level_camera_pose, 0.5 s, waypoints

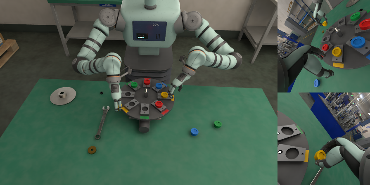R -99 690 611, -1 100 0, 10 0 -100, 28, tips 13 17 105, 18 58 105, 4 58 105. L 177 684 690, -1 100 1, 75 0 66, 51, tips 12 -8 105, 18 -71 105, 3 -71 105. Base. Camera 822, 0 70 71, 100 1 0
R475673403499600500510500400028t500500500i500500500m500500500 L544671423499600501575500566051t500500500i500500500m500500500 B500500500

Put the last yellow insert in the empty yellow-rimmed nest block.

R491674413500600500527500404014t502522494i499486495m500492497 L570681410500600500560500580051
